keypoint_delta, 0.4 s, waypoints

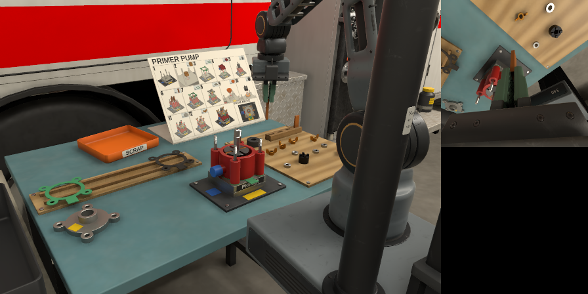R 134 268 982, 0 100 2, 100 0 -2, 5. Base. Camera 466, 0 39 92, 100 -1 0

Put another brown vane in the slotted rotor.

R450462394506500487492500505 B500500500
